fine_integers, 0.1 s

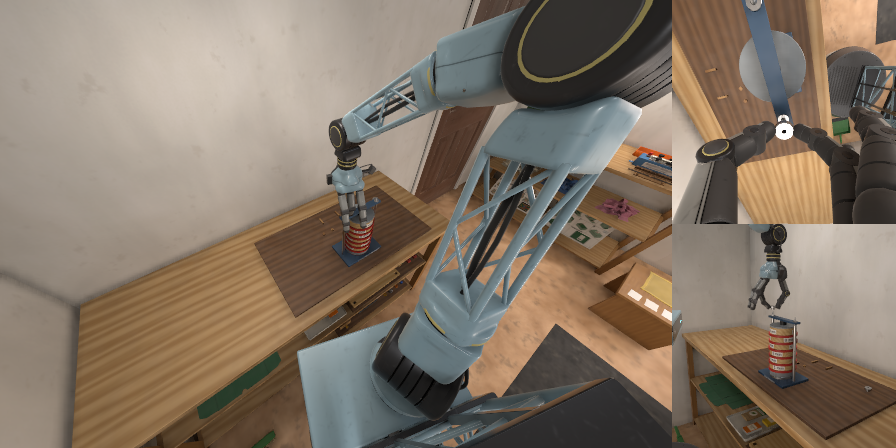R 570 -25 321, -1 0 -100, -100 -3 1, 22, tips 0 -23 175, 30 94 176, 0 22 177, -30 94 176. Head -17 48. Camera 16 180 885, 64 -20 -74, -29 -96 0
56958,-2477,32138,22473,-21895,-67,2156,0,-2331,17547,3034,9422,17635,0,2155,17741,-3034,9440,17614,-2974,8379

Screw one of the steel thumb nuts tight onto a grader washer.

56966,-2474,31627,22466,-21907,-58,689,0,-1567,17320,3034,9414,17637,0,942,17333,-3034,9426,17619,-2977,8379
